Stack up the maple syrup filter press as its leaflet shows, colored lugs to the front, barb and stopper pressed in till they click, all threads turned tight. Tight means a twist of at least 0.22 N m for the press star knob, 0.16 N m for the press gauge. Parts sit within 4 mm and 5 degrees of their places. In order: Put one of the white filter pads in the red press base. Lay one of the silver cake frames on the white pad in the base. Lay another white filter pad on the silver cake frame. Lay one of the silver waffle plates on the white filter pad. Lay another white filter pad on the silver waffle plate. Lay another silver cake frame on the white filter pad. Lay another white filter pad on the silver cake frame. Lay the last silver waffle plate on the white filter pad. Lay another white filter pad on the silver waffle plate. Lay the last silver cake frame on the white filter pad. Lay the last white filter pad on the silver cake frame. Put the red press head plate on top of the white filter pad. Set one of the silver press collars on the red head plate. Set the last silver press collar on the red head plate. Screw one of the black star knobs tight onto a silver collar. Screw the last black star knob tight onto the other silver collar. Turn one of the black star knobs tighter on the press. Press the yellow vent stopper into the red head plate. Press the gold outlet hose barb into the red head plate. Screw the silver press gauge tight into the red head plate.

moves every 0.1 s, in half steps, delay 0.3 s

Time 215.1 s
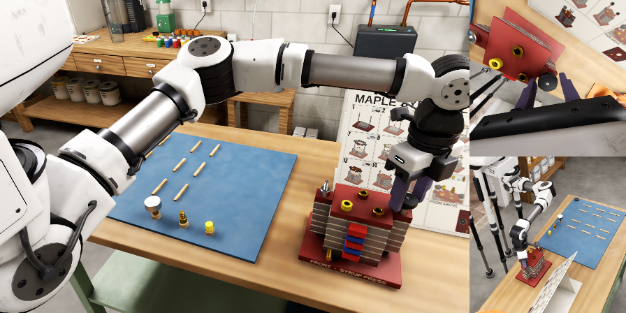C534 R574601352501600500588500547045e486541375

R500500500500492500500
R500500500
hold
R498500501500502500479
hold
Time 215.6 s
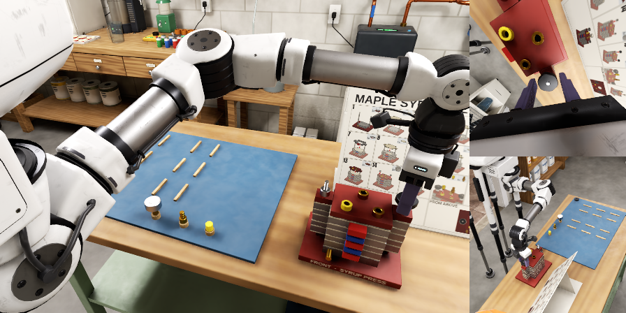C534 R574601352500600500558500582045e487538374

R500500500500500500500
hold
hold
hold
hold
hold
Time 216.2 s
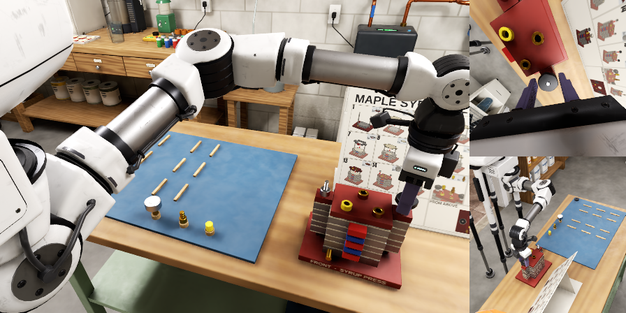C534 R574601352500600500558500582037e486538374

R500500500500518500500
R500500500500560500500
R500500500500598500500
R500500500501614502500e501524506
R499500498501616502500
R499500498501618502500
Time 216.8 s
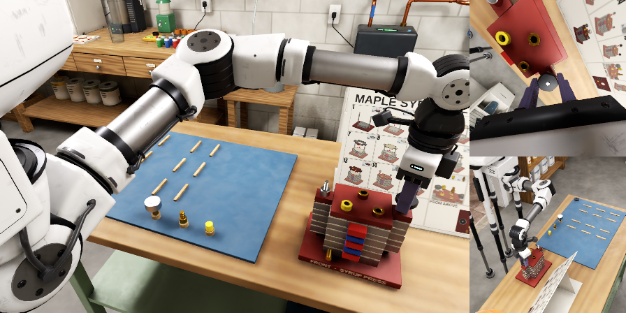C534 R574601352500600500571500571036e486539374

R499500498499618503500
R497502499499618503500
R497502499501618502500
R497502499501620502500
R497502499502620504500
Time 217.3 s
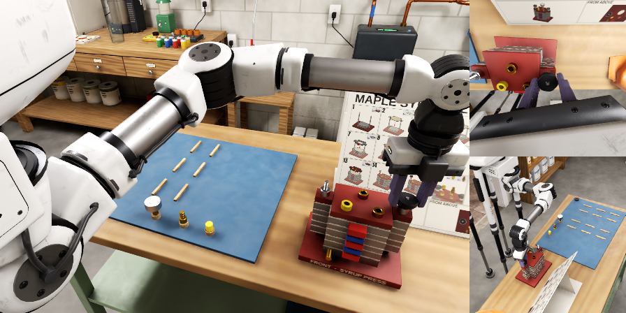C534 R574601352501600500598499478036e487544376

R497502499502618504500
R497502499502618504500
R497502499502618504500
R497502499502618504500
R497502499502618504500
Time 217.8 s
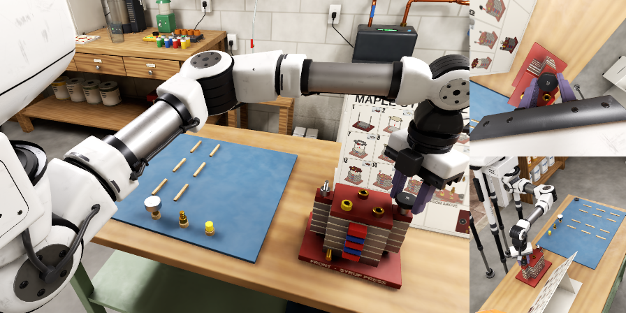C534 R574601352501600500532499405036e487548377

R497502499501618502500
R497502499501618502500
R498502501501618502500
R498502501501618502500
R498502501501618502500
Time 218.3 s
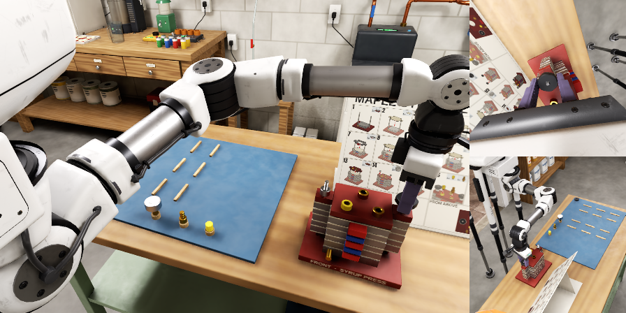C534 R574601352500600499436500424036e488551377

R498502501501620502500e503516501
R498502501501620502500
R498502501501618502500
R498502501501618502500
R498502501501618502500
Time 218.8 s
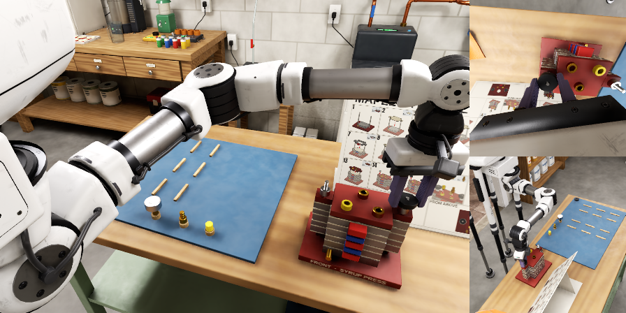C534 R574601352500600500401500516036e488553377

R498502501501618502500
R498502501503618501500
R498502501503602501500
R498502501503560501500
hold
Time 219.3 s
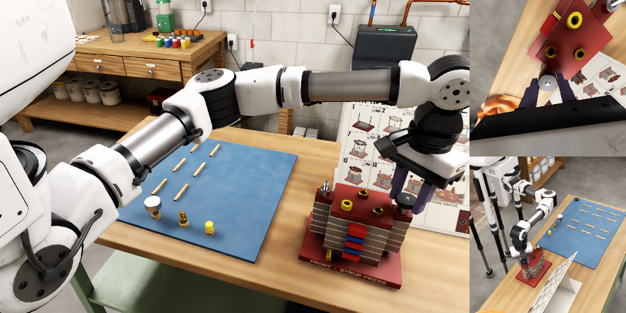C534 R574601352501600499462501593036e488555378

hold
R500500500500500500500
hold
hold
hold
R500500500500500500510
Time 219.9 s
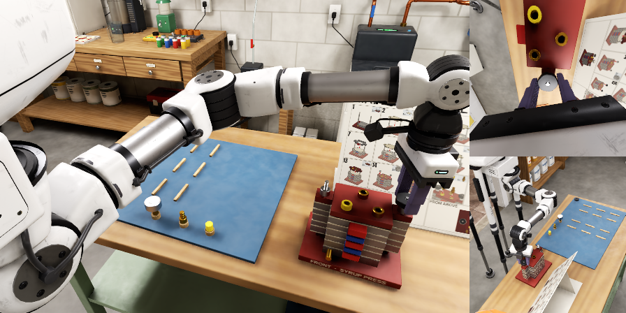C534 R574601352501600499509501600036e488556378

R500500500500500500509
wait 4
R500500500500498500500
R500500500501470502500
R498502501501428502500
R497502499503396501500
R498502501502384499500
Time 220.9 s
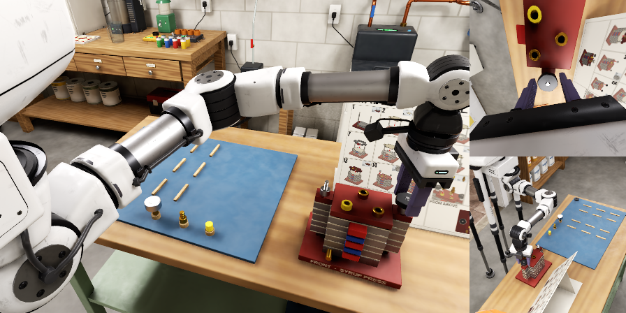C534 R574601352501600499508501600045e488556378

R500500500500382500500
R500500500499382498500
R502498499499384498500
R500498500499384498500
R500500500500384500500
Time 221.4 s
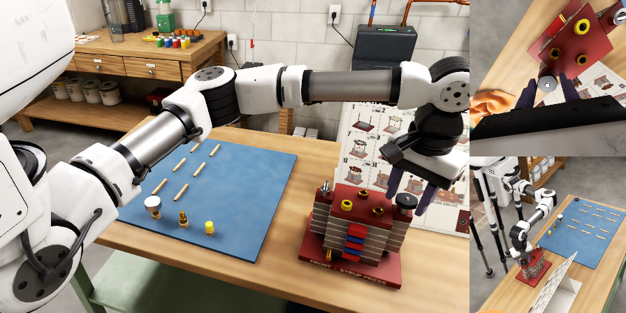C534 R574601352500600500433499574045e488554377

R500502500500382500500
R500500500499382498500
R500498500499384498500
R500500500500384500500
R500500500500384500500
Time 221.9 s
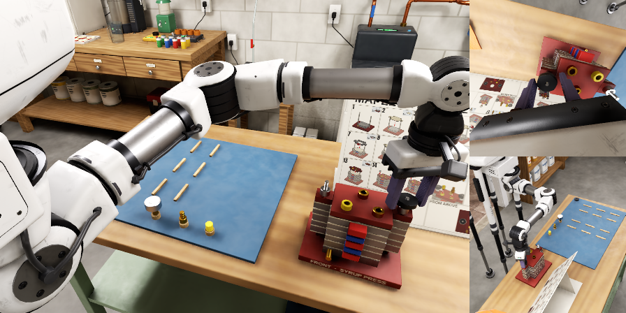C534 R574601352499600500402499482045e488552377

R500500500502382499500e500498500
R500500500501382497500
R502500499499384498500
R500500500499384498500
R500500500500384500500
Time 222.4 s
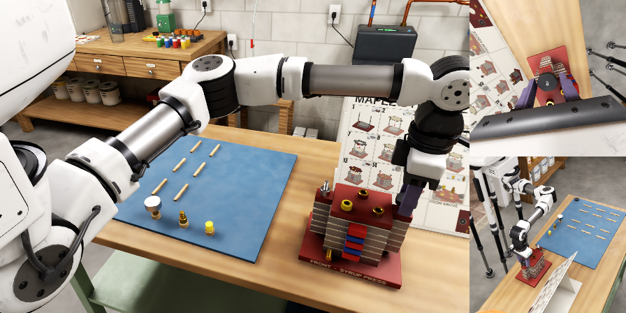C534 R574601352500600500464500407045e488549377

R500500500500382500500
R500500500499382498500
R500500500501382497500
R498500501500384500500
R500498500500384500500
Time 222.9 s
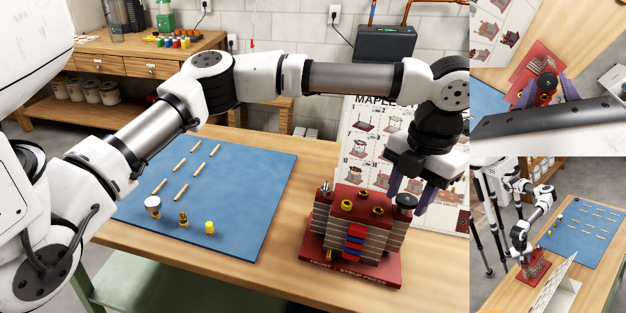C534 R574601352500600500560500420045e487547376

R500500500500384500500
R502498499499384498500
R500500500499382498500
R500500500500382500500
R500500500500412500500
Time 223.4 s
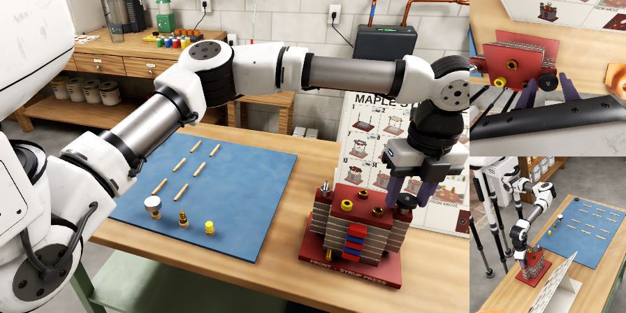C534 R574601352500600500600500509045e487542375

R502500499500456500500
hold
hold
R498500501500500500479
hold
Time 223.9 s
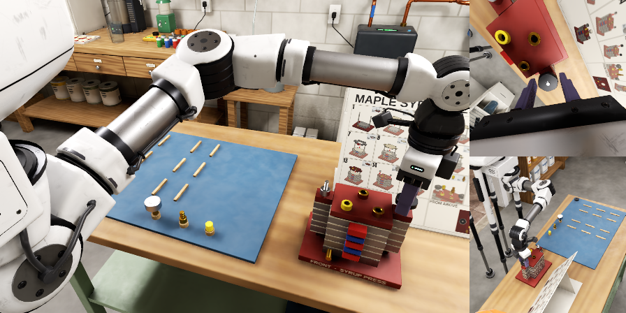C534 R574601352500600500562500578045e487539374

hold
hold
hold
hold
hold
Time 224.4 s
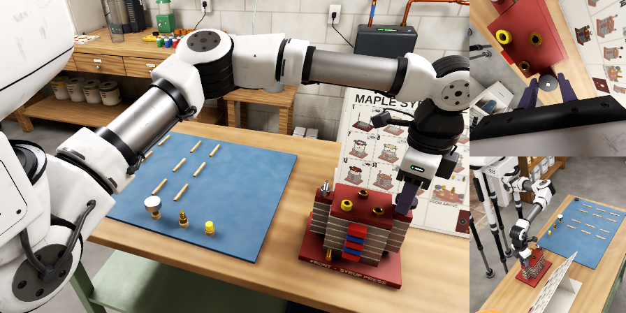C534 R574601352500600500562500578037e486539374

R500500500500528500500
R500500500500572500500
R499500498501606502500
R499500498501616502500
R499500498501618502500
R499500498499618503500
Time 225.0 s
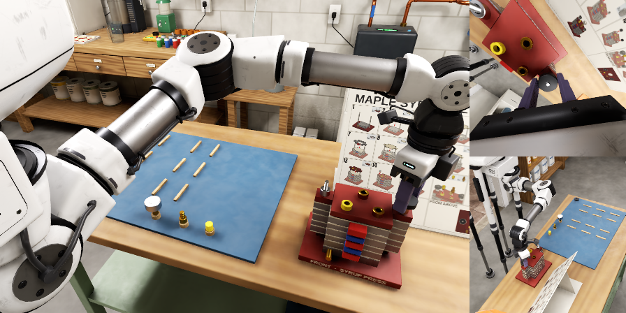C534 R574601352500600500583500555037e486540375

R499500498499616503500
R499500498499616503500
R499500498501618502500
R499500498502618504500
R499500498502618504500
